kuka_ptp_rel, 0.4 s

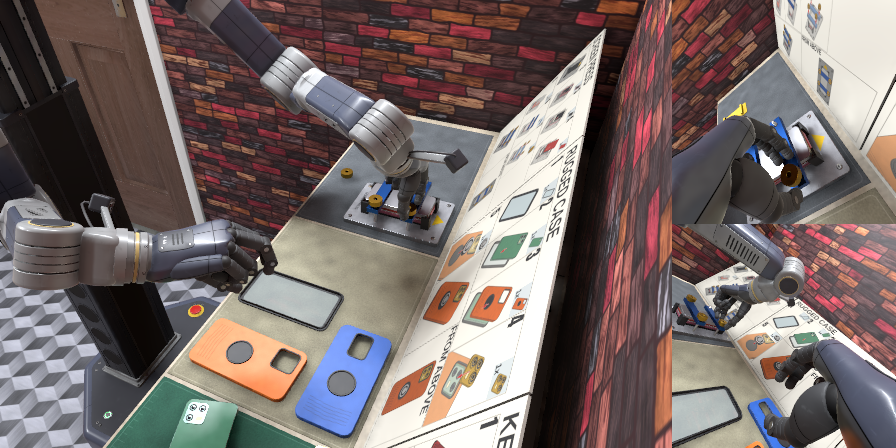R joints 55 -6 -33 116 57 -77 -61, 436 -140 143, 39 35 -85, 63 56 53, 37, tips 15 20 125, 24 73 125, 6 73 125, -10 40 66, -21 39 59. L joints 3 51 -46 56 1 -115 116, 559 171 68, 0 0 -100, 0 -100 0, 34, tips 15 -23 124, 23 -72 126, 6 -72 125, -10 -40 66, -21 -39 60. Torso joints 609. Base. Camera 755 -508 635, -34 67 -66, 91 42 -3

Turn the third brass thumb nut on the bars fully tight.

R: GRIP(37.1)
L: PTP_REL {A1 0.04, A2 -0.02, A3 -0.01, A4 0.05, A5 0.00, A6 0.00, A7 -0.02}
L: GRIP(22.0)
L: SET_thumb({thumb_x -0.1, thumb_y -4.4, thumb_z 0.1})
L: SET_index({index_x 0.0, index_y 8.4, index_z 0.1})
L: SET_middle({middle_x 0.0, middle_y 7.9, middle_z 0.1})
